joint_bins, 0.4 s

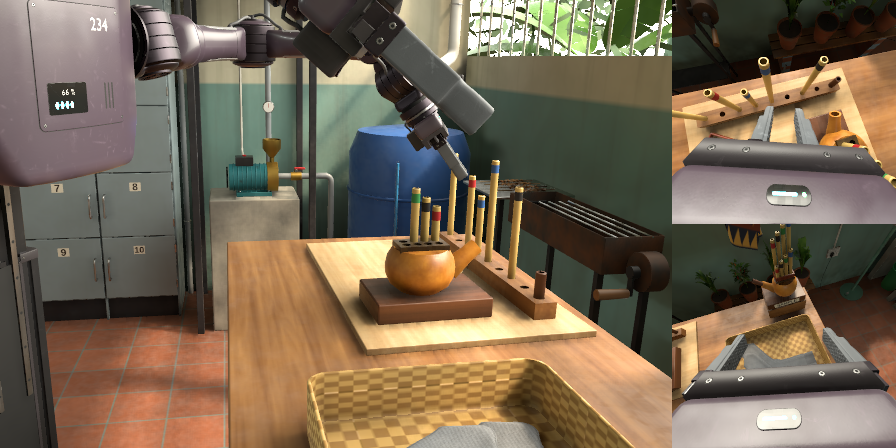R joints -32 136 33 99 -30 6 132, 670 -243 401, 74 20 -65, 26 -96 1, 110. L joints 107 85 -106 98 -56 -13 -70, 566 496 227, 59 11 -80, 19 -98 0, 30. Torso joints 749. Base. Camera 740 -691 431, -32 91 -26, 94 34 1

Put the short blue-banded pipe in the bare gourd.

129 128 128 128 127 129 128 255 138 107 96 65 147 164 101 69 126 128 128 128
